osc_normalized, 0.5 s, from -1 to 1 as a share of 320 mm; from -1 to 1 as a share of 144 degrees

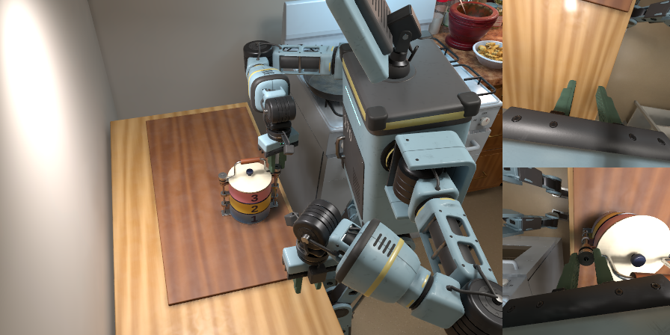R 294 -28 191, 0 1 -100, 89 45 1, 24. L 274 423 260, -1 0 -100, -99 -17 1, 35. Base. Camera 427 924 1097, -4 -72 -69, -100 5 0

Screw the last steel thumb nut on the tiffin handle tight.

[-0.001, 0.000, -0.001, -0.001, 0.004, -0.425, 0.74, 0.000, 0.000, 0.000, 0.000, 0.000, 0.000, 0.37, 0.000, 0.000, 0.000]
